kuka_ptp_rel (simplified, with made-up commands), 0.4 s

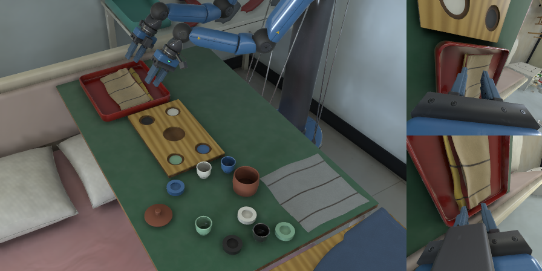R joints -4 17 90 -1 -69 -89, 672 -180 85, 62 3 -79, 79 3 62, 33. L joints -25 23 81 -18 -70 -62, 664 17 84, 61 3 -79, 79 4 62, 33. Torso joints 637. Base. Camera 1171 1362 1097, -36 -65 -67, -88 47 2

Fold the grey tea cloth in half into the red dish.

R: PTP_REL {A1 -0.98, A2 -0.51, A3 1.46, A4 -0.87, A5 -2.32, A6 0.85}
R: GRIP(35.5)
L: PTP_REL {A1 0.45, A2 -1.24, A3 2.57, A4 1.09, A5 -2.26, A6 -1.03}
L: GRIP(35.6)
